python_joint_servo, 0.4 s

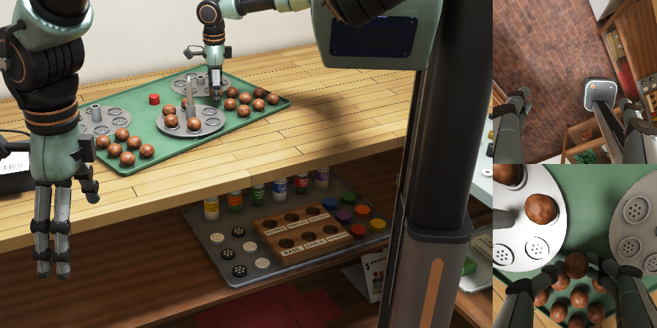R joints -5 51 75 52 -76 68, 375 -575 907, 0 -1 -100, 17 -98 1, 29, tips 0 -23 146, 12 24 147, -12 22 146. L joints -33 138 119 116 -38 121, 419 365 1153, 0 0 -100, 0 -100 0, 126, tips 0 75 145, 12 -74 147, -12 -74 147. Torso joints 894. Base. Camera 143 951 1620, 8 -85 -52, -100 -9 -1
right.servo_j([-0.080, 0.882, 1.302, 0.908, -1.323, 1.185])
right.gripper.move(0.029)
right.move_thumb(0.000, -0.023, 0.146)
right.move_index(0.012, 0.024, 0.147)
right.move_middle(-0.012, 0.022, 0.146)
left.servo_j([-0.581, 2.410, 2.080, 2.031, -0.672, 2.120])
left.gripper.move(0.126)
left.move_thumb(0.000, 0.075, 0.145)
left.move_index(0.012, -0.074, 0.147)
left.move_middle(-0.012, -0.074, 0.147)
torso.move(0.894)
base.move(0.000, 0.000, 0.000)

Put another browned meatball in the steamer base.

right.servo_j([-0.105, 0.814, 1.496, 0.816, -1.417, 1.342])
right.gripper.move(0.014)
right.move_thumb(0.000, -0.016, 0.144)
right.move_index(0.012, 0.016, 0.145)
right.move_middle(-0.012, 0.018, 0.145)
left.servo_j([-0.582, 2.414, 2.080, 2.034, -0.669, 2.120])
